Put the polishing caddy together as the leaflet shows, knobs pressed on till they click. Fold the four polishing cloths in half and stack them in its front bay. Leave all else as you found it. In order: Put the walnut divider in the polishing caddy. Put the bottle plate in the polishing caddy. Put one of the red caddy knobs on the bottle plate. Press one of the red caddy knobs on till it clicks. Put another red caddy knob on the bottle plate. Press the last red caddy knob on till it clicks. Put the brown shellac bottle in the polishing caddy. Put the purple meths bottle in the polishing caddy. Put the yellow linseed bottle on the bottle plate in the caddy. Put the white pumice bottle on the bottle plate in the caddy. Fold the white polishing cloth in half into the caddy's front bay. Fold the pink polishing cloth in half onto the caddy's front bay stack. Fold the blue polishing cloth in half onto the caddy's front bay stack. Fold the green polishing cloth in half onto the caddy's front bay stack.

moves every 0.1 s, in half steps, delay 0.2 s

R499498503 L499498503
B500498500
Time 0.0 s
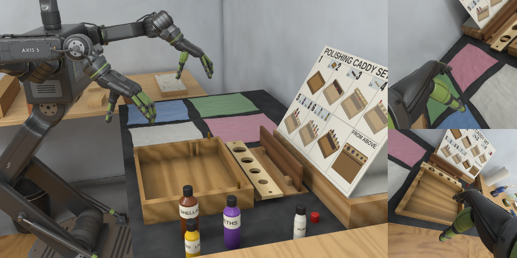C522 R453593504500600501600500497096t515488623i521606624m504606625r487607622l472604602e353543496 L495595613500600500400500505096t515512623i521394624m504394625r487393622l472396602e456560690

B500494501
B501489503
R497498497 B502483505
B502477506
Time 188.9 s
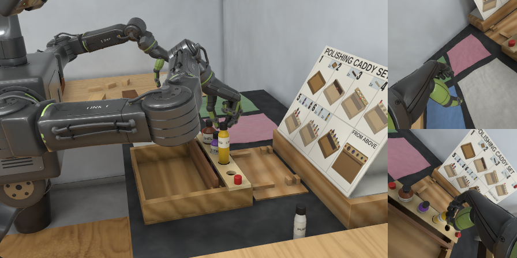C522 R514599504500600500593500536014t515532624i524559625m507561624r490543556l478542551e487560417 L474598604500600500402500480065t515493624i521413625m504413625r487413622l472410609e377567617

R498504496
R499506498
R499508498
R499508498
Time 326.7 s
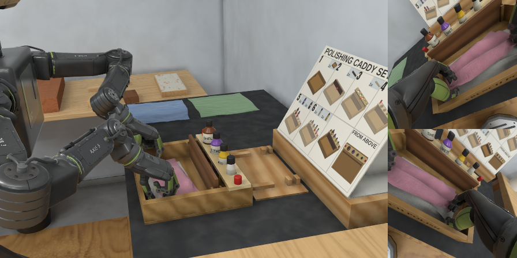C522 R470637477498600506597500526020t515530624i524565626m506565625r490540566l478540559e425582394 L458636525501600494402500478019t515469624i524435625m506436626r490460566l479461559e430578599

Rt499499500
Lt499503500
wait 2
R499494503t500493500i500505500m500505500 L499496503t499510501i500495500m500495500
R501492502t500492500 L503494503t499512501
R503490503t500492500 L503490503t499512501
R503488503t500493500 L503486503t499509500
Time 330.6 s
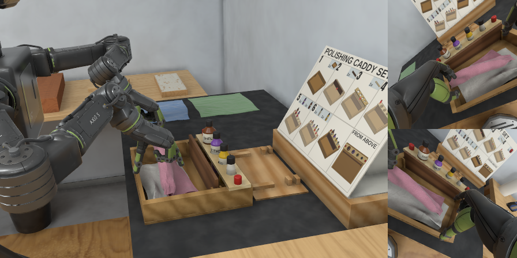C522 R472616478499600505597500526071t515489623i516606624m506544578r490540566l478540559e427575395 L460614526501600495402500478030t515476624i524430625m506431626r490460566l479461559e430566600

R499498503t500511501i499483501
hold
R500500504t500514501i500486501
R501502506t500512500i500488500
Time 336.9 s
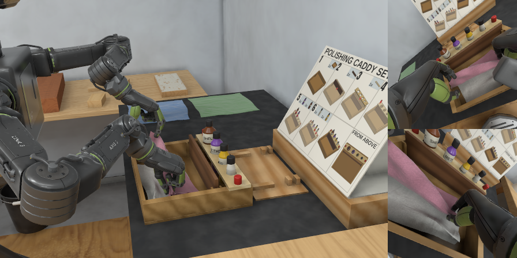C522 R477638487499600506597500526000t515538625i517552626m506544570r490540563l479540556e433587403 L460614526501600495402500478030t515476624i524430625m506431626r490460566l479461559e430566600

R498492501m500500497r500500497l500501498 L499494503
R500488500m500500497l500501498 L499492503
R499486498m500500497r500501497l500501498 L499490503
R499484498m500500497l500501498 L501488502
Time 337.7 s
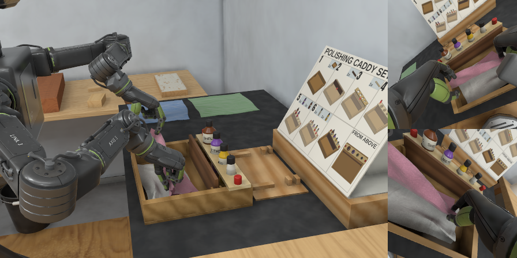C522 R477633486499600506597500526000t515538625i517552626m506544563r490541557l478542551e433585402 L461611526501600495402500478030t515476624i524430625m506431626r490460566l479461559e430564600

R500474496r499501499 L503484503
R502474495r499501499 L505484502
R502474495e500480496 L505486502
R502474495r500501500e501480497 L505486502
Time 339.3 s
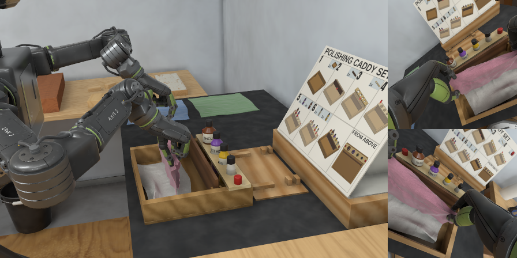C522 R483614482499600506597500526000t515538625i517552626m506545563r490543556l478542551e434576400 L470603527501600495402500478030t515476624i524431625m506430626r490460566l479461559e430560600

R517484504 L513494505i500499501
R517486504500500500500 L511496506m500501500
R519486503 L511496506
R520488502 L513496505
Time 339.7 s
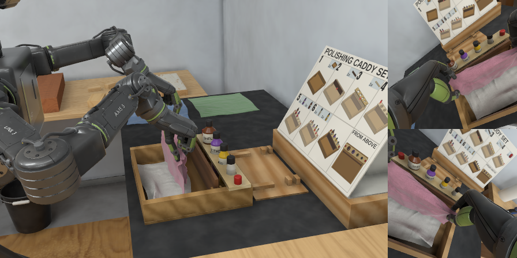C522 R487611482498600506597500526000t515538625i517552626m506545563r490543556l478542551e436576402 L474602528501600495402500478030t515476624i524431626m506430625r490460566l479461559e430560600

R519490505 L513498505
R519492505 L513498505
R519494505 L511498506i499499499
R515496504 L509498505
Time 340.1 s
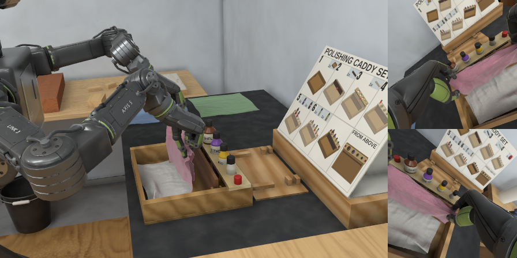C522 R492609483498600506597500525000t515538625i517552626m506545563r490543556l478542551e438575404 L477602529501600495402500478030t515476624i524431626m506430625r490460566l479461559e430560600

R512496503 L507500506
R512496503 L506500504m500501500
R511498504 L506498504i500499500
R508498503 L504498505
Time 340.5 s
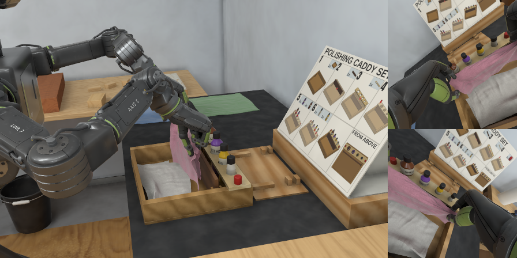C522 R496609483498600506597500525000t515538625i517552626m506545563r490543556l478542551e439575406 L479602529501600495402500478030t515476624i524431625m506431625r490460566l479461559e430560600

R505500502 L502498504
hold
R498498501 L499498503
hold
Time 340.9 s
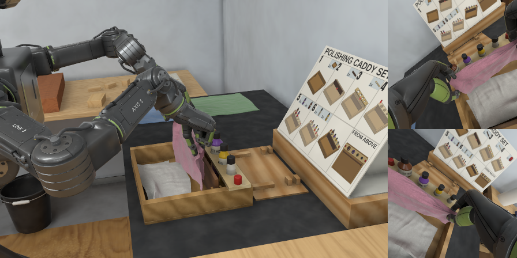C522 R497609484498600506597500526000t515538625i517552626m506545563r490543556l478542551e440576407 L481602530501600495402500478030t515476624i524430625m506431625r490460566l479461559e430560600

hold
Li499500501
hold
hold
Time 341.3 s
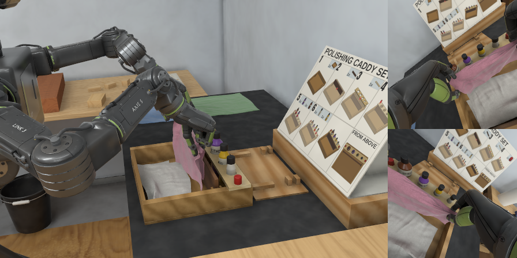C522 R497609484498600506597500526000t515538625i517552626m506545563r490543556l478542551e440576407 L481602530501600495402500478030t515476624i524431625m506430625r490460566l479461559e430560600

hold
hold
Li500499500
hold
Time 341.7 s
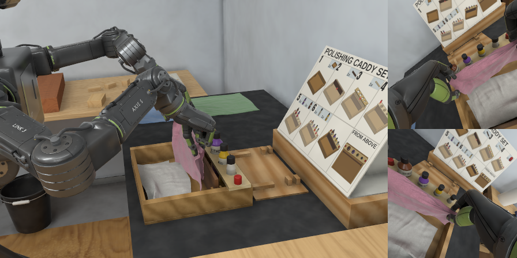C522 R497609484498600506597500525000t515538625i517552626m506545563r490543556l478542551e440576407 L481602530501600494402500478030t515476624i523431626m506431625r490460566l479461559e430560600

hold
Lm501502500
hold
Li500499499
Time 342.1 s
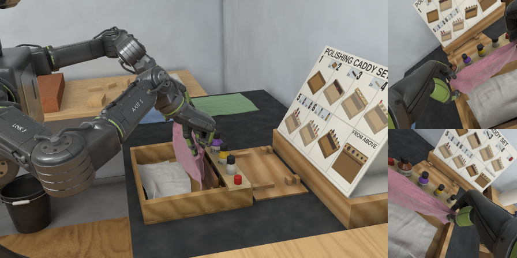C522 R497609484498600506597500525000t515538625i517552626m506545563r490543556l478542551e440576407 L481602530501600494402500478030t515476624i524431626m506431626r490460566l479461559e430560600

hold
hold
Li499499500m499501499
hold
hold
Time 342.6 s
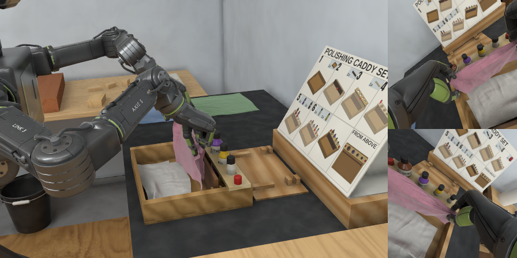C522 R497609484498600506597500525000t515538625i517552626m506545563r490543556l478542551e440576407 L481602530501600495402500478030t515476624i524431625m507431625r490460566l479461559e430560600

Li499499501
hold
Li500499501m500501500
hold
hold
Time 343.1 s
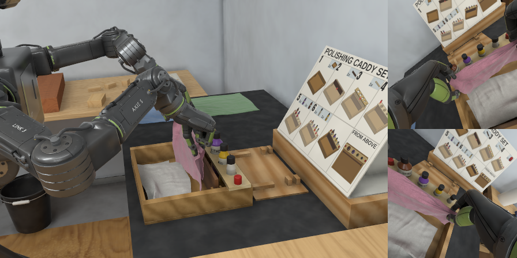C522 R497609484498600506597500525000t515538625i517552626m506545563r490543556l478542551e440576407 L481602530501600494402500478030t515476624i523431625m506431625r490460566l479461559e430560600

Lm500501499
hold
hold
hold
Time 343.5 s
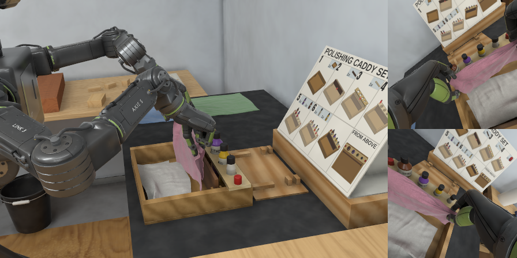C522 R497609484498600506597500525000t515538625i517552626m506545563r490543556l478542551e440576407 L481602530501600495402500478030t515476624i524431626m506431625r490460566l479461559e430560600

hold
hold
Li499499499m501501500
hold
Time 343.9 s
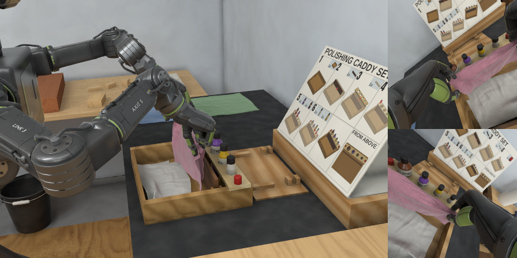C522 R497609484498600506597500525000t515538625i517552626m506545563r490543556l478542551e440576407 L481602530501600495402500478030t515476624i524431626m506431625r490460566l479461559e430560600

hold
hold
hold
Li500500501
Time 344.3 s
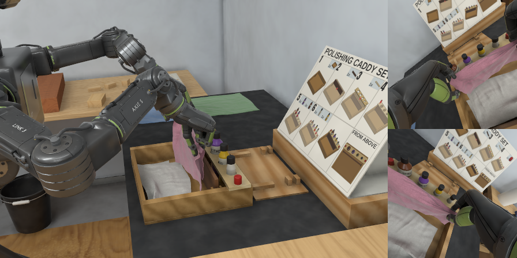C522 R497609484498600506597500525000t515538625i517552626m506545563r490543556l478542551e440576407 L481602530501600495402500478030t515476624i524430626m507431625r490460566l479461559e430560600

Lm500501500
hold
Li499500500m499501500
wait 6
R499498503 L499496503
R500500504 L503494503m501500500
R502502506 L508492503
R502502506 L509490505
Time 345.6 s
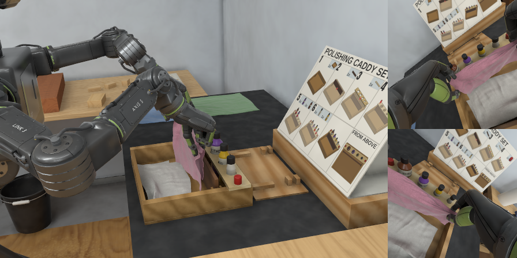C522 R498609484499600506597500525000t515538625i517552626m506545563r490543556l478542551e440576407 L481602530501600495402500478030t515476624i523431626m506431625r490460566l479461559e430560600

R502502506 L511488506
R501502508 L511488506i500501500
R501504508 L513488505
R503504507 L513490505
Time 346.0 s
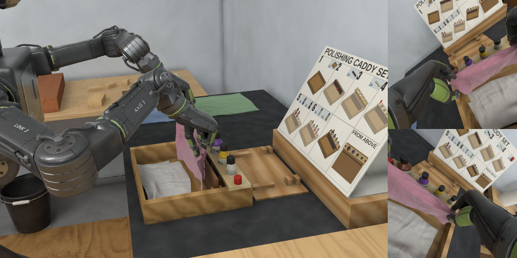C522 R499610485498600506597500525000t515538625i517552626m506545563r490543556l478542551e441576408 L484600531501600495402500478030t515476624i523431626m507431625r490460566l479461559e430559600

R503506507 L508496503
R503506507 L503506503
R501506506 L497512503i500499499m499499500
R500506504 L494514501
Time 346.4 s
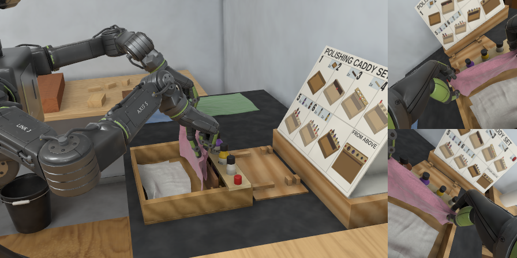C522 R500612486498600506597500525000t515538625i517552626m506545563r490543556l478542551e442577409 L486600531501600495402500478030t515476624i524431626m507431625r490460566l479461559e430559599

R497506503 L491514499i500499500
R497508503e499498498 L488514498
R496508502 L485512500m501501500
R496506502 L482510499
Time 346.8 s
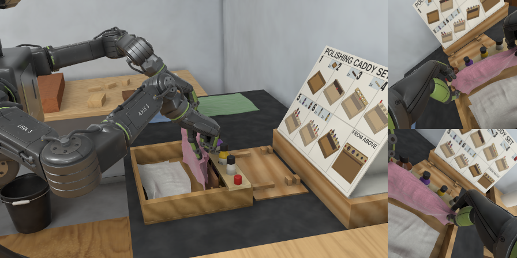C522 R500614487498600506597500526000t515538625i517552626m506545563r490543556l478542551e442578410 L485603531501600495402500478031t515476624i524430625m506430625r490460566l479461559e430561600

R496506502 L482508499
R496506500 L484508498
R496506500 L484508498
R494506501 L484508498
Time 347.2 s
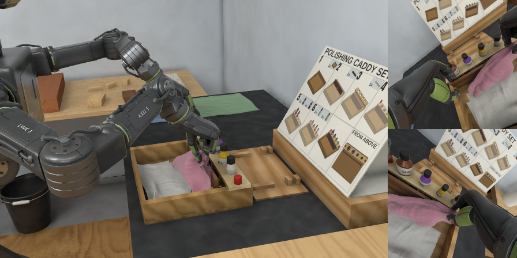C522 R500616487498600506597500526000t515538625i517552626m506545563r490543556l478542551e442578409 L482606530501600495402500478030t515476624i524430625m507431625r490460566l479461559e430562600

R491506499 L482508499
R491504499 L482508499
R491504499 L482508499
R491504499 L482508499
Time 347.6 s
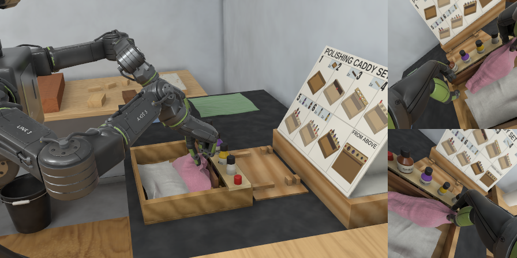C522 R498618487498600506597500526000t515538625i517552626m506545563r490543556l478542551e441579408 L479608530501600495402500478030t515476624i524430625m507431625r490460566l479461559e430563601

R491504499 L484508498
R491504499 L484508498
R490506498 L487508499
R489506496 L491510499
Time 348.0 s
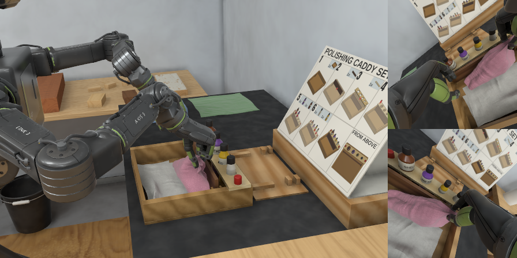C522 R497619486498600506597500526000t515538625i517552626m506545563r490543556l478542551e440579408 L476610529501600494402500478030t515476624i524430625m507431625r490460566l479461559e430564601

R490506498 L499510503
R491506499 L509508505
R491506499 L514508507
R491506499 L513508505
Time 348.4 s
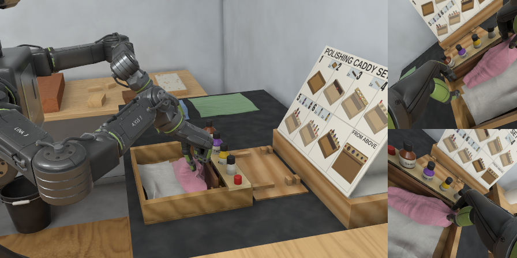C522 R495621485498600506597500526000t515538625i517552626m506545563r490543556l478542551e439580406 L476612529501600495402500478030t515476624i524430625m507431625r490460566l479461559e430565601

R491504499 L511506506
R491504499 L511506506
R491504499 L513506505
R491504499 L513508505
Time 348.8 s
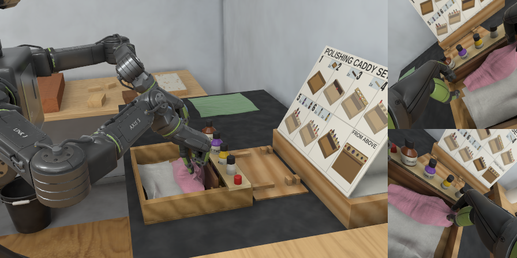C522 R494622485498600506597500526000t515538625i517552626m506545563r490543556l478542551e438580406 L479614530501600495402500478030t515476624i524430625m507431625r490460566l479461559e430566601

R491504499 L513508505
R489504500 L511508506
R489506500 L506510504
R488506498 L498512501
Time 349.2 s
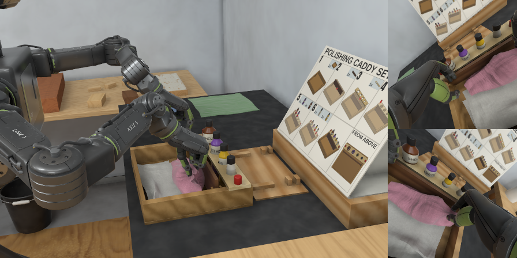C522 R492624484498600506597500526000t515538625i517552626m506545563r490543556l478542551e437581405 L482617531501600495402500478030t515476624i524430625m507431625r490460566l479461559e430568601

R488504498 L491512499
R489504500 L487512499
R491504499 L485512500
R491504499 L485510500
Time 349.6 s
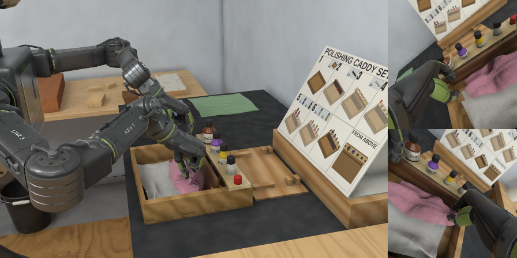C522 R490625484498600506597500526000t515538625i517552626m506545563r490543556l478542551e436581404 L482620531501600494402500478030t515476624i524430625m507431625r490460566l479461559e430569601

R491504499 L485508500
R489504500 L484508498
R489504500 L483510496
R491504499 L483510496
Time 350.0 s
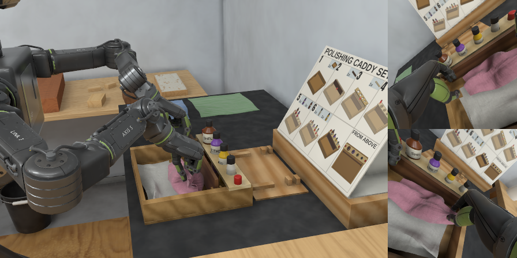C522 R489627484498600506597500526000t515538625i517552626m506545563r490543556l478542551e435582403 L479622530501600495402500478030t515476624i524430625m507431625r490460566l479461559e430570601

R491504499 L484510498
R491504499 L484508498
R489504500 L484508498
R489502500 L484510498
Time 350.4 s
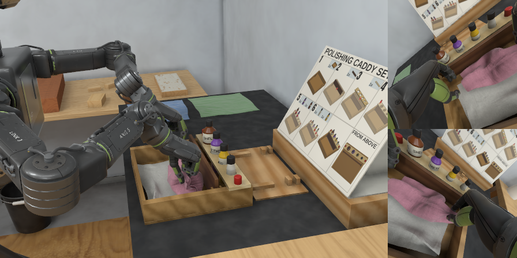C522 R487628483498600506597500526000t515538625i517552626m506545563r490543556l478542551e434582402 L476625529501600494402500478030t515476624i524430625m507431625r490460566l479461559e430572601

R491502499 L484510498
R493502499 L487508499
R494502501 L488506498
R494502501 L488504498
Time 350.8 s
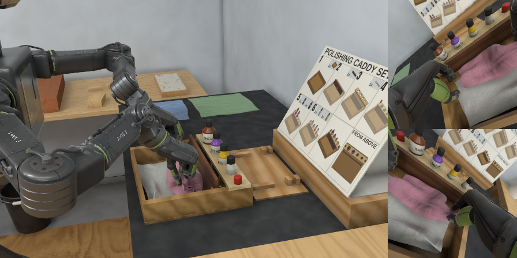C522 R486629483498600506597500526000t515538625i517552626m506545563r490543556l478542551e434582402 L473627529501600494402500478030t515476624i524430625m507431625r490460566l479461559e430573601

R494502501 L491504499
R494500501 L494502501
hold
L496498502
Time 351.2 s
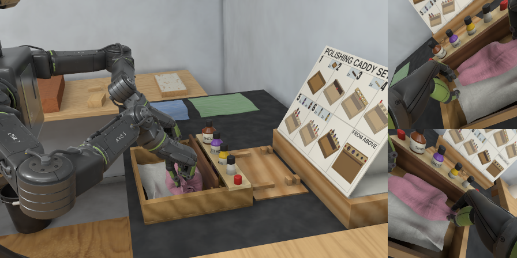C522 R485630483498600506597500526000t515538625i517552626m506545563r490543556l478542551e433583401 L471628528501600494402500478030t515476624i524430625m507431625r490460566l479461559e430574601

R498498501
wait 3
R497494503 L497496503
R496488506 L498492505
R498482510 L497488508
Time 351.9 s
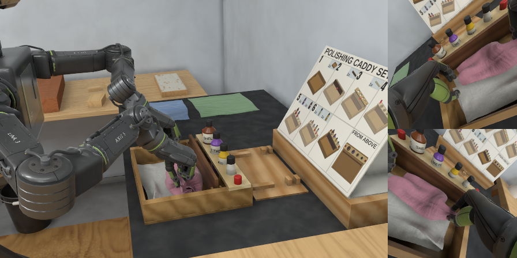C522 R485630483498600506597500526000t515538625i517552626m506545563r490543556l478542551e433583401 L471628528501600494402500478030t515476624i524430625m507431625r490460566l479461559e430574601

R496480511 L495484509
R497474512 L496480511
R496470515 L497476512
R495464519 L496474515
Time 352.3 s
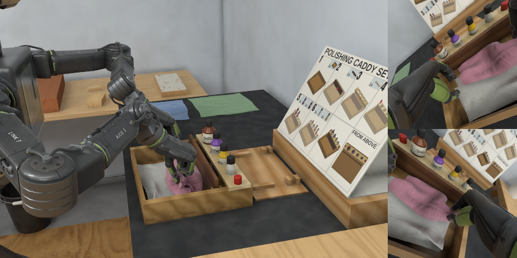C522 R484627484498600506597500526000t515538625i517552626m506545563r490543556l478542551e435582402 L471626530501600494402500478030t515476624i524430625m507431625r490460566l479461559e429572603

R496460521e520482516 L494472518
R494454522 L493468520
R495452524 L494464522
R494448527 L494462522
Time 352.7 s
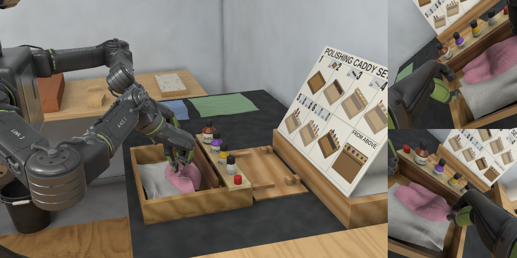C522 R484620488498600506597500526000t515538625i517552626m506545563r490543556l478542551e438579405 L470621533501600494402500478030t515476624i524430625m507431625r490460566l479461559e427569606

R495446528 L492462523
R494444527 L494464527
R494446527 L496470530
R494446527 L495476535
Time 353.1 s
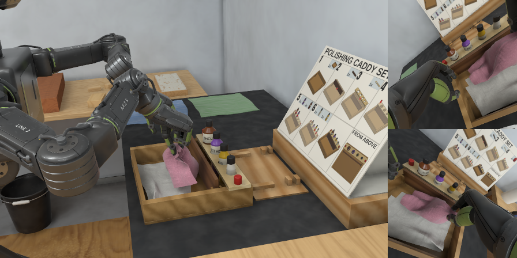C522 R483609493498600506597500526000t515538625i517552626m506545563r490543556l478542551e443575411 L469613538501600494402500478030t515476624i524430625m507431625r490460566l479461559e424565611

R494446527 L494480537
R494444527 L493486540
R491444525 L494490542
R491444525 L495492544
